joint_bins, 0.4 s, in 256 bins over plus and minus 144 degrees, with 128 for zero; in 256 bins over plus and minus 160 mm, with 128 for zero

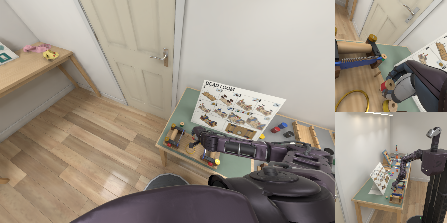R joints 18 62 -68 125 1 -63 82, 354 -207 68, 0 0 -100, 100 -5 0, 18, tips 13 23 104, 21 54 105, 5 54 106, -9 36 47, -18 35 43. Torso joints 788. Base. Head -8 55. Camera 121 -13 698, 57 -8 -82, -14 -99 0

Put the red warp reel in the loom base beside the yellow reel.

127 127 128 126 127 129 128 11 128 128 128 128 128 128 128 128 128 128 128 128 128 128 128 128 128 128 128 128 128
